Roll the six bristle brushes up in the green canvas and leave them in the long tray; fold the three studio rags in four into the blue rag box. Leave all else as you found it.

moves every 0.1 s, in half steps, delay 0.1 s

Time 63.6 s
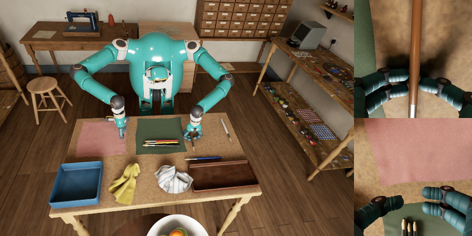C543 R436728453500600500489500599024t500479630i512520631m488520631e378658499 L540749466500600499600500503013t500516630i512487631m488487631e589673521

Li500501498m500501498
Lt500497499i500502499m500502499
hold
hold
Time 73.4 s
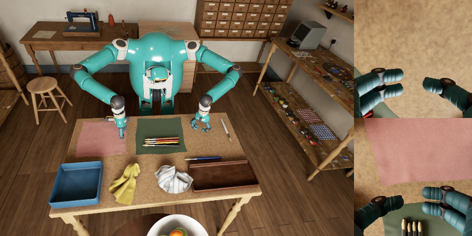C543 R437728453500600500489500599024t500479630i512520631m488520631e378658499 L554737477500600499589500455025t500522630i512480631m488479631e602663531

L568500517500472500500
L568500517500472500500
L562498516500474500500
L560500515500476500500
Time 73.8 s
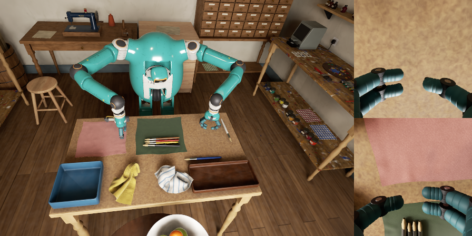C543 R437728453500600500489500599024t500479630i512520631m488520631e378658499 L570737481500600500597500477025t500522630i512480631m488479631e609660542

L555500512501478498500
L551500511501480498500
L547502511500482500500
L547504511500484500500
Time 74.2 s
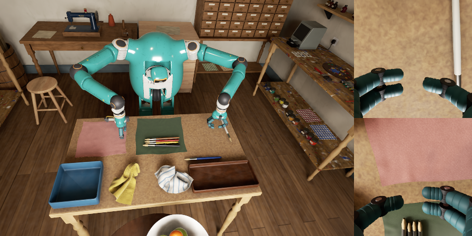C543 R436728453500600500489500599024t500479630i512520631m488520631e378658499 L580737483500600500600500491025t500522630i512480631m488479631e612658547

L547508511500486500500
L545512509500486500500
L543514510500486500500e506492514
L541516510500486500500
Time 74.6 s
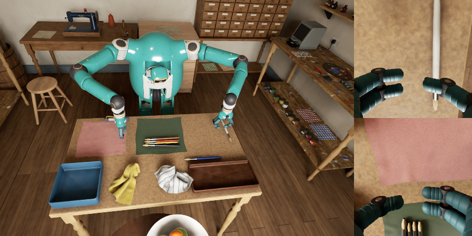C543 R437728453500600500489500599024t500479630i512520631m488520631e378658499 L590740485500600500600500502025t500522630i512480631m488479631e614657552

L537514509500488500500
L533514507500490500500
L527510506500490500500
L519508506500492500500
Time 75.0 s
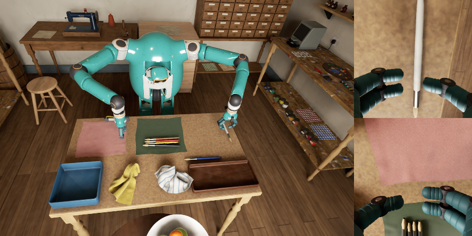C543 R437728453500600500489500599024t500479630i512520631m488520631e378658499 L599743487500600500599500512025t500522630i512480631m488479631e615657555

L512504503
L504502501
hold
hold
L498506499
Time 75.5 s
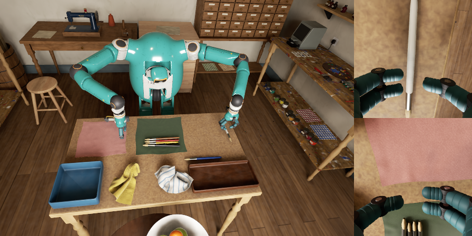C543 R436728453500600500489500599024t500479630i512520631m488520631e378658499 L600743487500600500599500514025t500522630i512480631m488479631e616657555

L498512499
L498516499
L498514499
L498514499
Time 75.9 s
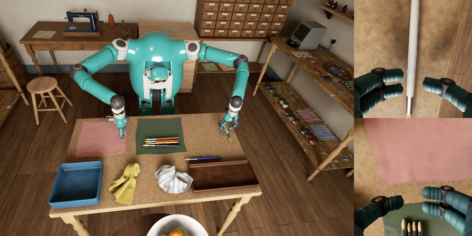C543 R437728453500600500489500599024t500479630i512520631m488520631e378658499 L600746487500600500599500514025t500522630i512480631m488479631e615658555

L500514500
L500514500
L498512499
L498508499
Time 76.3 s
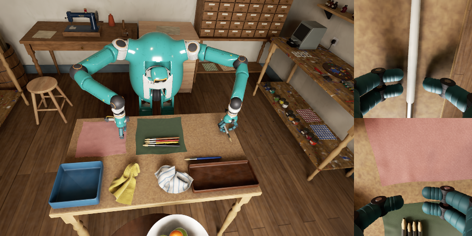C543 R437728453500600500489500599024t500479630i512520631m488520631e378658499 L600749487500600500599500514025t500522630i512480631m488479631e615660554

hold
Lt500494500i500504500m500505500
Li500505500
Lm500505500
Lt500497500i500505500m500505500
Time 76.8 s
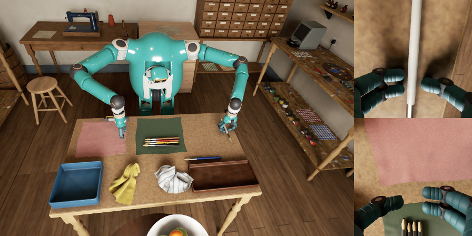C543 R436728453500600500489500599024t500479630i512520631m488520631e378658499 L599749487500600500599500514019t500518629i512482631m488482631e615660554

Lt500498500i500505500m500505500
Lt500498500i500505500m500505500
Lt500502500i500502500m500502500
Lt500500499m500501499
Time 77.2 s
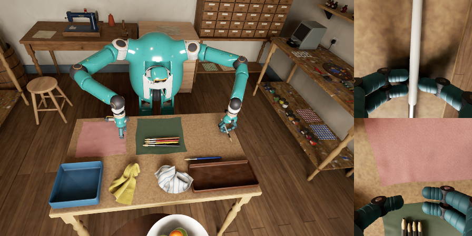C543 R436728453500600500489500599024t500479630i512520631m488520631e378658499 L599749487500600500599500514011t500515629i512487631m488487631e615660554

Lt500498498i500501498m500501498
Li500501499m500501499
Lt500496499i500502499m500502499
hold
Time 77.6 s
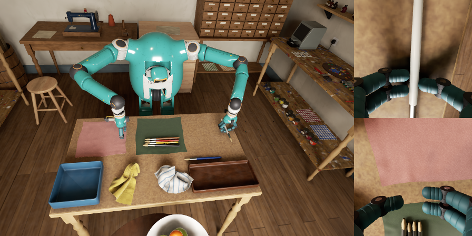C543 R437728453500600500489500599024t500479630i512520631m488520631e378658499 L599749487500600500599500514011t500515628i512487630m488487630e615660554

hold
Lt500498499
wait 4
L500496500
L500492500
L500486500
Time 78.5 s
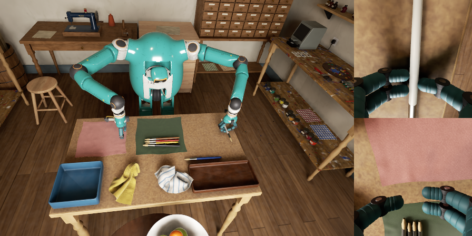C543 R437728453500600500489500599024t500479630i512520631m488520631e378658499 L599749487500600500599500513011t500515629i512487630m488488630e615660554

L500484500m500503499
L500484500
L500484500
L500486500i500502500m500502500
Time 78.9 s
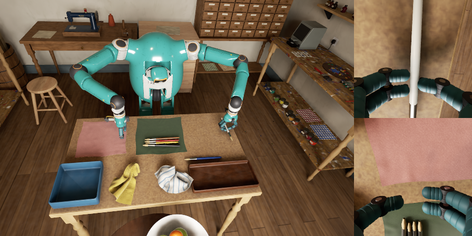C543 R437728453500600500489500599024t500479630i512520631m488520631e378658499 L599746487500600500599500514010t500515629i512488630m488488630e615658555

L500486500500502500500t500497499
L496488499500504500500
L488490497500506500500
L479492494500510500500i500503499m500503499
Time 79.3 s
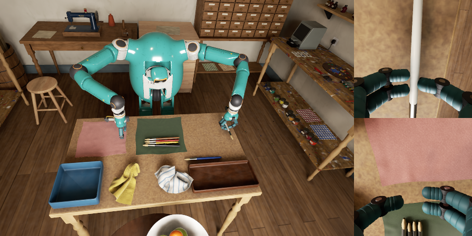C543 R437728453500600500489500599024t500479630i512520631m488520631e378658499 L599743487500600500599500512009t500514629i512488631m488488631e615657555

L472492490500516500500
L464492488500522500500
L458492488500526500500
L450492486500528500500
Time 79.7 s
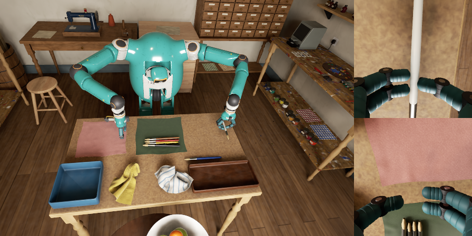C543 R437728453500600500489500599024t500479630i512520631m488520631e378658499 L593741485500600500600500501009t500514629i512488631m488489631e615657553

L444492484500530500500t500497499
L440492483500532500500
L437492482500534500500i500503499m500503499
L433494481500536500500
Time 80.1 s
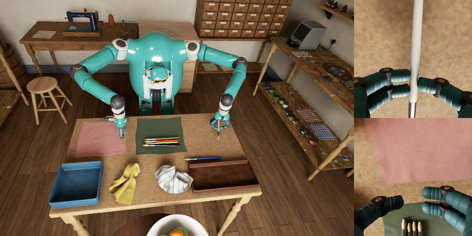C543 R437728453500600500489500599024t500479630i512520631m488520631e378658499 L582739482500600500598500478008t500514629i512489630m488489631e612659547

L435496481500534500500e479506458
L435496481500534500500
L435496481500532500500
L437498482500530500500
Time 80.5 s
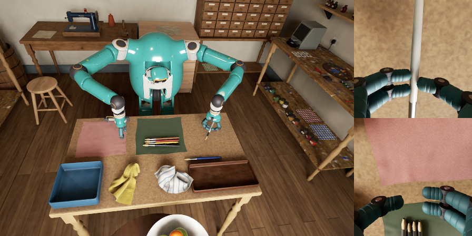C543 R437728453500600500489500599024t500479630i512520631m488520631e378658498 L567738478500600500589500454008t500514629i512489631m488489631e608661539

L440500483500528500500
L440500483500528500500
L438500484500526500500
L436500484500526500500
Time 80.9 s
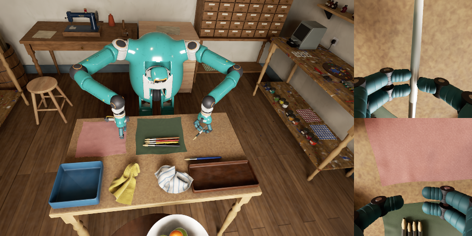C543 R437728453500600500489500599024t500479630i512520631m488520631e378658498 L554738474500600500576500435008t500514629i512489631m488489631e601664530

L432500483500526500500
L428502481500528500500
L424502480498528501500
L424502480498528501500
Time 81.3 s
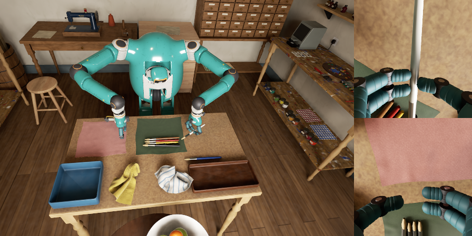C543 R437728453500600500489500599024t500479630i512520631m488520631e378658498 L539738471500600500562500421008t500514629i512489631m488489631e593666522

L424502480500528500500
L424502480500526500500
L426502483500526500500
L430502482500524500500
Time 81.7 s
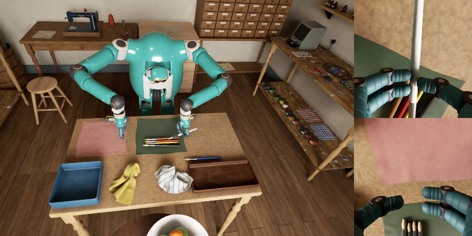C543 R437728453500600500489500599024t500479630i512520631m488520631e378658498 L523738467500600500544500410008t500514629i512489631m488489631e581668513

L432504483500522500500
L436504484499522502500
L441504487498520501500
L449504488498516499500
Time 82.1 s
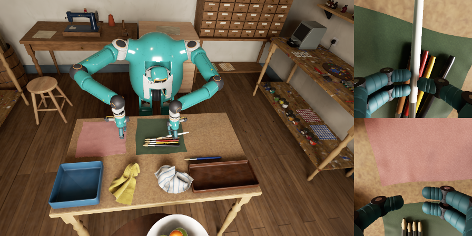C543 R436728453500600500489500599024t500479630i512520631m488520631e378658498 L506739463500600500525500403008t500514629i512489631m488489631e565670506

L455504489500514500500
L463504491500512500500
L471506494500508500500
L478508496500506500500
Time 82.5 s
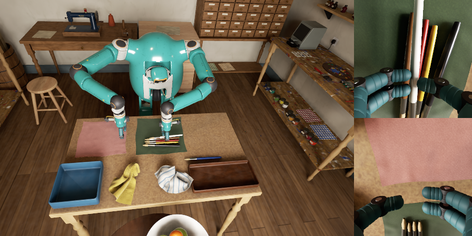C543 R436728453500600500489500599024t500479630i512520631m488520631e378658498 L497740461500600500516500401008t500514629i512489631m488489631e557671504

L484510498
L487514496499502502500
L490516497499502502500
L492516498500502500500
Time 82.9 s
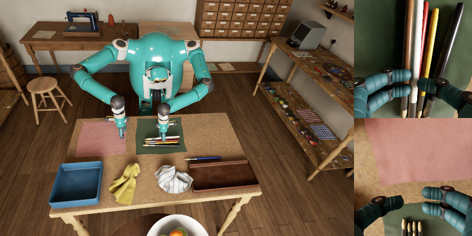C543 R437728453500600500489500599024t500479630i512520631m488520631e378658498 L494742460500600500513500401008t500514629i512489631m488489631e554672503

L494512498
hold
L500502500
hold
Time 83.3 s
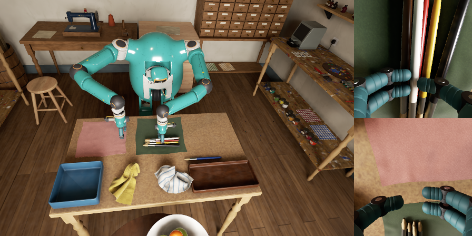C543 R436728453500600500489500599024t500479630i512520631m488520631e378658498 L493745460500600500513500401008t500514629i512489631m488489631e553673503

hold
L499502502
L499502504
L499502504
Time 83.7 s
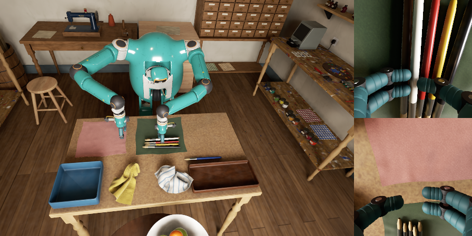C543 R436728453500600500489500599024t500479630i512520631m488520631e378658499 L492745460500600500513500401007t500514629i512489631m488490631e553673503

L499500504t500498499i500502499m500502499
Lt500499500i500501500m500501500
Lt500501500i500499500m500499500
Lt500502500i500498500m500498500
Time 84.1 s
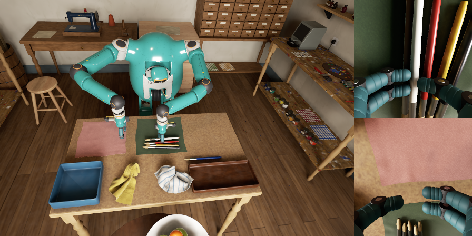C543 R437728453500600500489500599024t500479630i512520631m488520631e378658498 L492745461500600500513500401008t500514629i512489631m488489631e553673503

Lt500504500i500496500m500496500
Lt500505500i500495500m500495500
Lt500506500i500492500m500491500
Lm500493500
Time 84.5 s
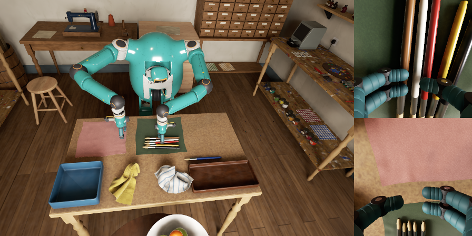C543 R437728453500600500489500599024t500479630i512520631m488520631e378658498 L492745461500600500513500401016t500518630i512485631m488485631e553673503

hold
hold
hold
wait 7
L500492500t500502500i500497500m500498500
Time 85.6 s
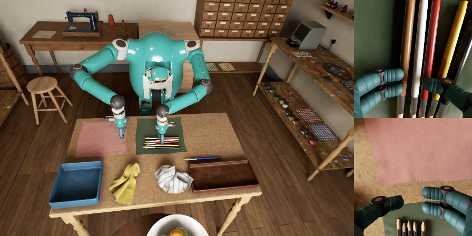C543 R437728453500600500489500599024t500479630i512520631m488520631e378658498 L492745461500600500513500401025t500522629i512480631m488479631e553673503

L502484499t500503500i500496500m500497500
L502478499t500505500i500495500m500495500
L504478499t500503500m500497499
L505480497t500505500i500495499m500495499
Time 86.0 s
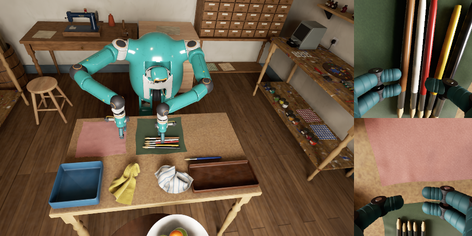C543 R437728453500600500489500599024t500479630i512520631m488520631e378658498 L493741461500600500513500401033t500526629i512475631m488476631e554671503

L505484497t500502500i500498500m500497500
L507488498t500505501i500495500m500495500
L514492496t500503500i500497500m500497500
L523494492t500506501i500494501m500494501
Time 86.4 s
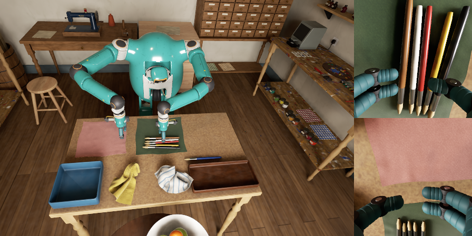C543 R436728453500600500489500599024t500479630i512520631m488520631e378658498 L495738460500600500513500401042t500530630i512471631m488471631e556670503

L530494490t500502500i500498500m500498500
L537494488t500506505i500494505m500494505
L544494486t500503503
L548496485t500506507i500494507m500494507
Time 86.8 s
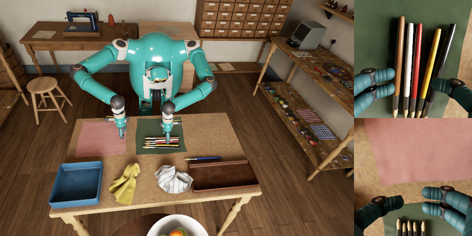C543 R437728453500600500489500599024t500479630i512520631m488520631e378658498 L501737458500600500513500401051t500534632i512467633m488467633e559669504

L552496484t500503504i500497504m500497504
L557496481t500505507i500496506m500496506
L560496480498502499500t500502503i500498503m500498503
L562496480t500505506i500496506m500496506
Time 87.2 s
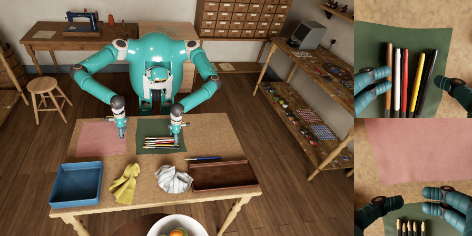C543 R437728453500600500489500599024t500479630i512520631m488520631e378658498 L513736454500600500512500401062t500540639i512461640m488461640e565668505

L562496480t500501502i500498503m500498503
L562496478t500505504i500495505m500495505
L562498478t500501502i500498503m500498503
L560498480t500506502i500495502m500495502
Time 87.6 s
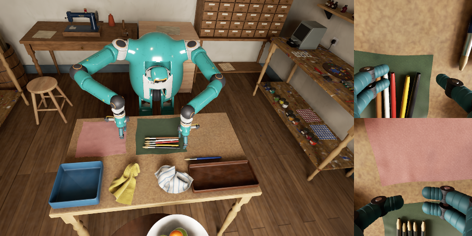C543 R437728453500600500489500599024t500479630i512520631m488520631e378658499 L526735449500600500512500401071t500544644i512456645m488456645e571667508

L557498481t500502501i500499501m500499501
L553498482t500506501i500495500m500495500
L551500483t500503500i500497500m500497500
L544500484t500506500i500494500m500494500
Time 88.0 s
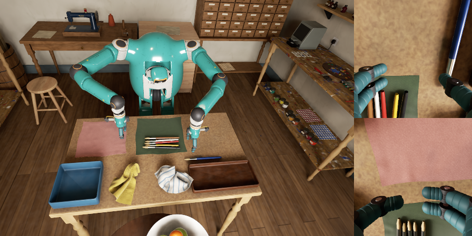C543 R437728453500600500489500599024t500479630i512520631m488520631e378658499 L538735445500600500512500401079t500549645i512452646m488453646e575666509

L538500484t500503500i500497500m500497500
L535502487t500505500i500495500m500495500
L531506488t500502500i500498500m500498500
L529512487t500505500i500495500m500495500
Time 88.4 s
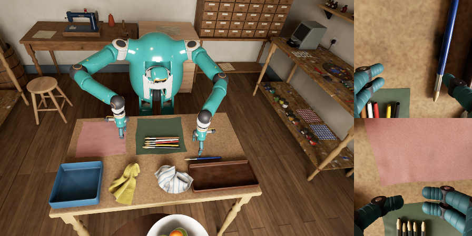C543 R436728453500600500489500599024t500479630i512520631m488520631e378658498 L546735442500600500512500401089t500554645i512448646m488448646e576666510

L527514487t500502500i500498500m500498500
L524514490t500505500i500495500m500495500
L516510494t500503500
L509506496
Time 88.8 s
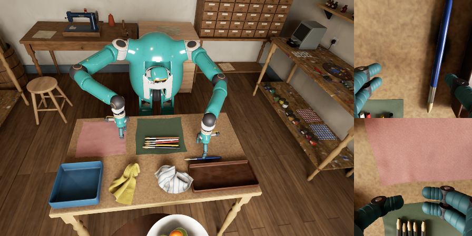C543 R437728453500600500489500599024t500479630i512520631m488520631e378658498 L552738439500600500512500401098t500558645i512443647m488443647e575667509

hold
hold
hold
L500506500
L499512498500498500500
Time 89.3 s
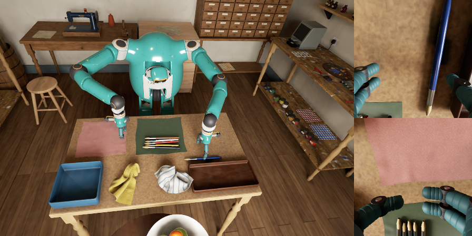C543 R437728453500600500489500599024t500479630i512520631m488520631e378658498 L552738439500600500512500401100t500559645i512442647m488442647e575668509

L499518498
L499518498
L498516499
L498512499
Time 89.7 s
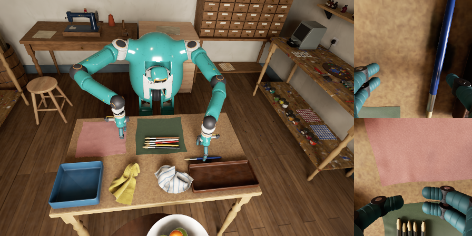C543 R437728453500600500489500599024t500479630i512520631m488520631e378658498 L552742438500600500513500401100t500559645i512442647m488442647e573669509

L499510502
L499506504
L498504506
L499502510
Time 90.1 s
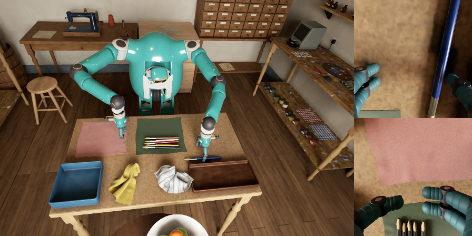C543 R437728453500600500489500599024t500479630i512520631m488520631e378658498 L552744439500600500513500401100t500559645i512442647m488442647e573670509

L499502510
L499500510
L499500512
L499500512
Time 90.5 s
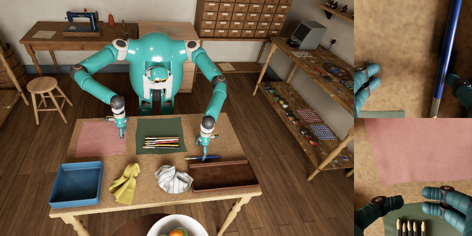C543 R437728453500600500489500599024t500479630i512520631m488520631e378658498 L552744441500600500513500401100t500559645i512442647m488442647e575670510

L499500512
L499500512
L499500512
L499500512
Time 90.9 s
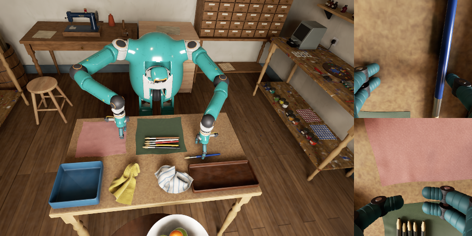C543 R437728453500600500489500599024t500479630i512520631m488520631e378658498 L551744444500600500513500401100t500559645i512442647m488442647e578670512

L497500512
L497500510
L499500510
L500500508
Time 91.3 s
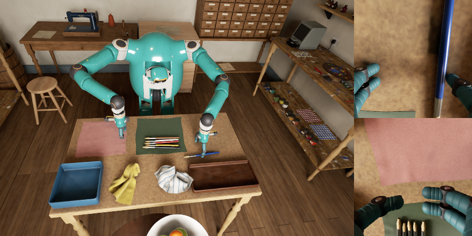C543 R436728453500600500489500599024t500479630i512520631m488520631e378658498 L551744446500600500513500401100t500559645i512442647m488442647e581670513

L500500506
L498500506
hold
hold
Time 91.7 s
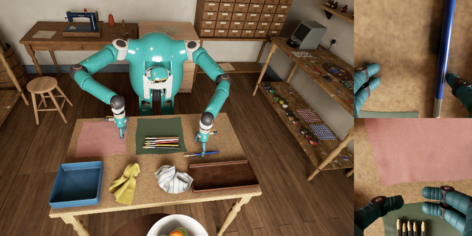C543 R437728453500600500489500599024t500479630i512520631m488520631e378658498 L551744447500600500513500401100t500559645i512442647m488442647e582670514

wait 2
L501496496500498500500t500496500i500502500m500502500
L500492492t500492501i500504501m500504501
L499490489t500495500i500505500m500505500
L498492491t500499500i500501500m500501500
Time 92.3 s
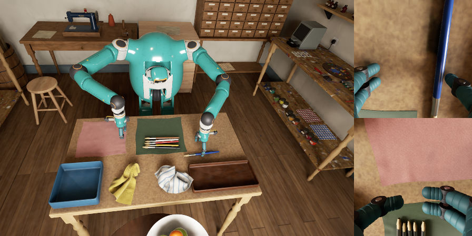C543 R437728453500600500489500599024t500479630i512520631m488520631e378658498 L551743447500600500514500401096t500556645i512443647m488443647e582670514

L500496492t500498500i500502500m500502500
L500498492t500499500i500504500m500504500
L500500492500498500500t500498500
L500500492t500494500i500504500m500504500
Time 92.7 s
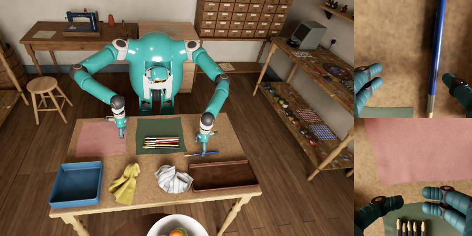C543 R437728453500600500489500599024t500479630i512520631m488520631e378658498 L551742445500600500514500401089t500553646i512447647m488447647e580669513

L500502494t500497500i500505500m500505500
L500502494t500494500m500505500
L500500494t500494497i500505500m500505500
L500500492t500491494i500505499m500505499
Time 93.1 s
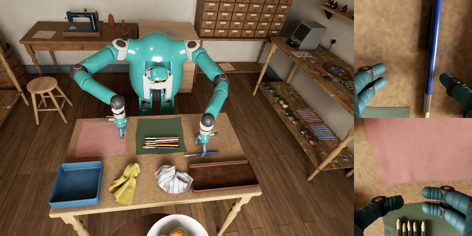C543 R437728453500600500489500599024t500479630i512520631m488520631e378658498 L551743443500600500514500401080t500549646i512452647m488452647e578670512

L500502492t500494494i500505498m500505497
L500502494500498500500t500498497i500505495m500505495
L500500494t500497494i500505493m500505493
L500500494t500497494i500504493m500504493
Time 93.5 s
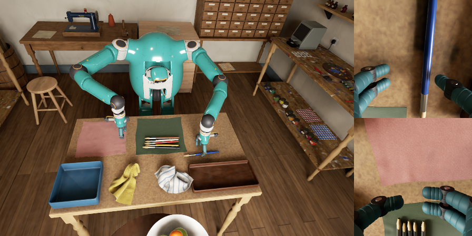C543 R437728453500600500489500599024t500479630i512520631m488520631e378658498 L551743442500600500515500401064t500541640i512459644m488460643e576670511

L500502492t500497495i500504493m500504493
L502502492t500498497i500504493m500504493
L500500494i500504493m500504493
L500500494t500498499i500505495m500504495
